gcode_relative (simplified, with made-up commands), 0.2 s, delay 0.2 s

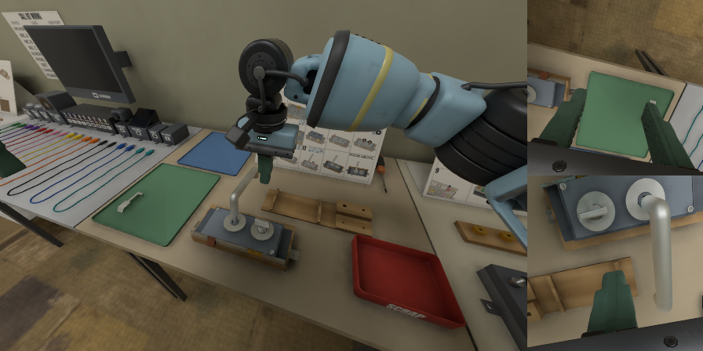R 516 -24 163, -2 1 -100, 35 94 0, 0. L 402 298 305, 1 0 -100, 34 94 0, 56. Base. Camera 224 -5 418, 76 -4 -65, -5 -100 0

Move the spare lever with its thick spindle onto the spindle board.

T1 G91 G1 X-9.9 Y24.3 Z2.8 A1.0 B1.1 C-0.9 S41.8
